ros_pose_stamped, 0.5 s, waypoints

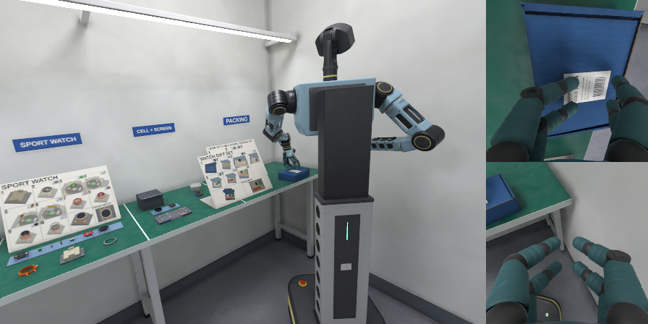R 381 -220 118, 74 17 -65, 21 -98 -1, 14, tips 19 -15 131, 19 15 131, -19 15 131, -19 -15 131. L 538 95 63, -14 -14 -98, -70 -69 20, 41, tips 19 64 132, 19 6 126, -19 8 126, -19 64 132. Base. Camera -1028 392 506, 97 3 -23, 1 -100 -8
right_pose: {position: {x: 0.3812, y: -0.2199, z: 0.1176}, orientation: {x: -0.904, y: -0.096, z: -0.414, w: 0.048}}
right_gripper: {position: 0.0137}
right_thumb: {thumb_x: 0.0188, thumb_y: -0.0151, thumb_z: 0.1308}
right_index: {index_x: 0.0186, index_y: 0.0148, index_z: 0.1315}
right_middle: {middle_x: -0.0186, middle_y: 0.0149, middle_z: 0.1306}
right_ring: {ring_x: -0.0186, ring_y: -0.0148, ring_z: 0.1312}
left_pose: {position: {x: 0.5382, y: 0.0952, z: 0.0633}, orientation: {x: 0.919, y: -0.382, z: -0.037, w: 0.091}}
left_gripper: {position: 0.0409}
left_thumb: {thumb_x: 0.0186, thumb_y: 0.0635, thumb_z: 0.1315}
left_index: {index_x: 0.0186, index_y: 0.0064, index_z: 0.1263}
left_middle: {middle_x: -0.0186, middle_y: 0.0076, middle_z: 0.1258}
left_ring: {ring_x: -0.0186, ring_y: 0.0637, ring_z: 0.1318}
base: {forward: 0.0000, left: 0.0000, turn_left: 0.000}

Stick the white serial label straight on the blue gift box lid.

right_pose: {position: {x: 0.3810, y: -0.2194, z: 0.1171}, orientation: {x: -0.904, y: -0.096, z: -0.414, w: 0.047}}
right_thumb: {thumb_x: 0.0190, thumb_y: -0.0145, thumb_z: 0.1306}
right_index: {index_x: 0.0186, index_y: 0.0147, index_z: 0.1315}
right_middle: {middle_x: -0.0186, middle_y: 0.0153, middle_z: 0.1309}
right_ring: {ring_x: -0.0186, ring_y: -0.0144, ring_z: 0.1310}
left_pose: {position: {x: 0.4983, y: 0.0898, z: 0.1383}, orientation: {x: 0.921, y: -0.384, z: 0.023, w: -0.059}}
left_gripper: {position: 0.0627}
left_thumb: {thumb_x: 0.0186, thumb_y: 0.0389, thumb_z: 0.1309}
left_index: {index_x: 0.0186, index_y: -0.0383, index_z: 0.1314}
left_middle: {middle_x: -0.0186, middle_y: -0.0381, middle_z: 0.1309}
left_ring: {ring_x: -0.0186, ring_y: 0.0424, ring_z: 0.1313}
base: {forward: -0.0001, left: -0.0002, turn_left: 0.000}
